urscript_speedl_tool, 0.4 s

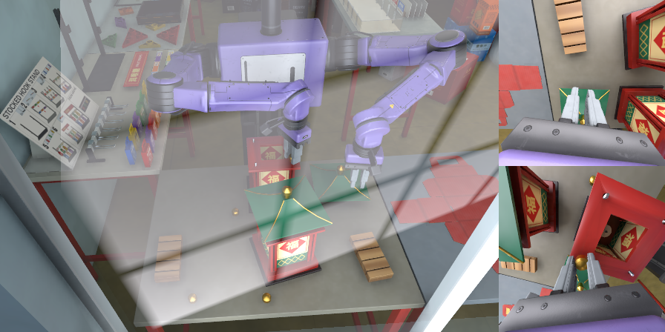R 100 752 817, 0 100 0, -54 0 84, 23. L 283 788 740, 0 100 0, -99 0 14, 16. Base. Camera 971, -3 69 72, 100 4 0

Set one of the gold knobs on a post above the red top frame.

speedl(in_tool([0.000, -0.001, 0.011, 0.00, 0.00, 0.00]), a=5) # right
rq_move(255) # right
speedl(in_tool([0.000, 0.000, 0.000, 0.00, 0.00, 0.00]), a=5) # left
rq_move(212) # left
set_base([0.000, 0.000, 0.000])
